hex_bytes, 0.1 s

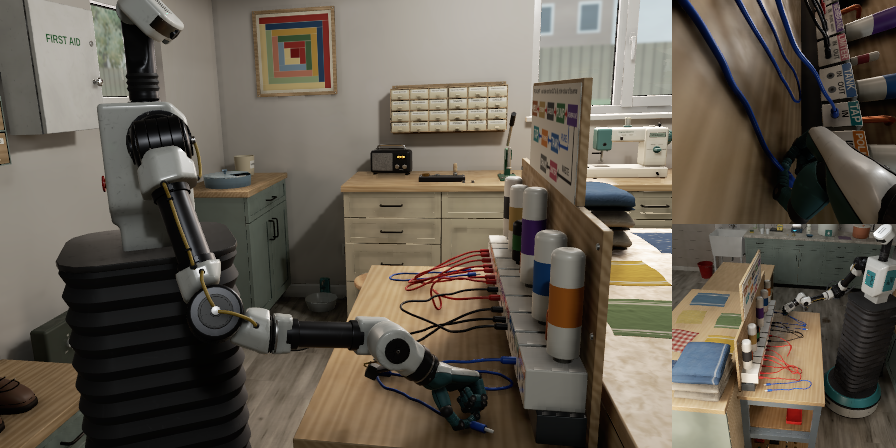R 228 592 909, 40 81 -42, 73 -1 68, 0, tips 19 38 105, 20 50 107, 7 44 65, -9 41 57, -21 40 52. Base. Camera 593, -1 22 98, 100 4 0

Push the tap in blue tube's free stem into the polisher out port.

7C0804793800800800FFF8008008008008008008008007F37F48097FB800800800800800800
